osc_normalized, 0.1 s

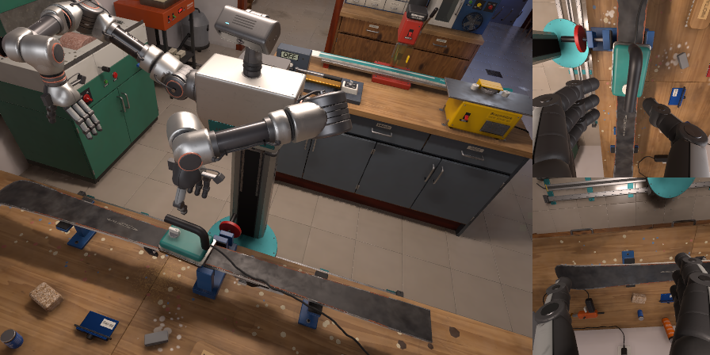R 411 -460 389, 0 0 -100, 0 100 0, 126, tips 0 -75 145, 23 74 147, 0 74 147, -23 74 147. L 526 -10 348, 0 0 -100, 100 -6 1, 55, tips 0 37 145, 23 -36 147, 0 -36 147, -23 -36 147. Base. Camera 1052 291 1047, -70 -13 -71, -28 95 10

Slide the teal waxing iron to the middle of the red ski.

[0.000, 0.000, 0.000, 0.000, 0.000, 0.000, -1.00, 0.000, 0.000, 0.000, 0.000, 0.000, 0.000, 0.000, 0.000, 0.000, 0.000, 0.000, 0.000, -0.066, 0.038, 0.052, 0.000, 0.000, 0.000, 0.08, 0.000, 0.000, 0.000, 0.000, 0.000, 0.000, 0.000, 0.000, 0.000, 0.000, 0.000, 0.000, 0.000, 0.000, 0.000]
